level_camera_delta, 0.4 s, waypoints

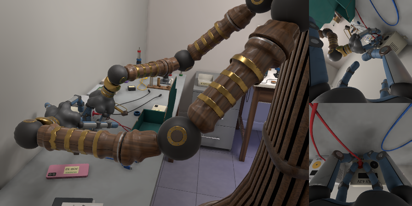R -259 616 1086, -45 89 9, -75 -33 -57, 28, tips 0 -25 179, 24 0 179, 1 23 177, -23 -1 177. L -250 480 916, 26 24 93, -15 97 -21, 17, tips 0 18 163, 144 0 159, 0 -18 163, -140 0 163. Base. Camera 1465, 2 42 91, 100 -5 0

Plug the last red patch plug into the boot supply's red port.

R501428501500500500510t500499500i500500500m495510505r492505504 L500500500500500500501t500500500i501500499m500500500r494500494 B500500500
